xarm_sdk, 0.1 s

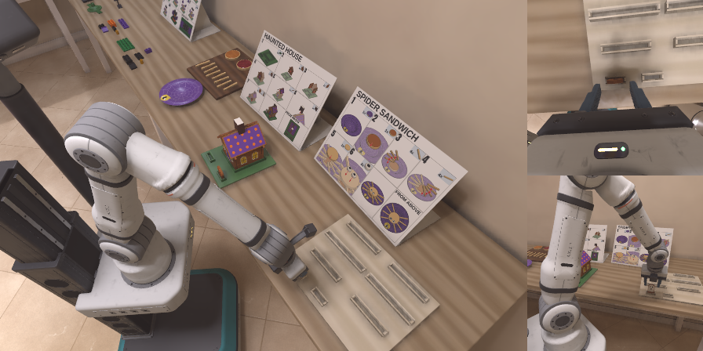R 495 -71 73, 29 18 -94, 52 -85 0, 53. Base. Camera 433 -427 912, -1 62 -78, 100 -5 -5
arm.set_servo_cartesian([494.8, -71.4, 73.4, -179.9, -20.2, 31.5])
arm.set_gripper_position(406)
base.move(0.0, 0.0, 0.0)

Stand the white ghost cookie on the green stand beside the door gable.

arm.set_servo_cartesian([500.5, -67.6, 55.5, -179.8, -19.8, 31.4])
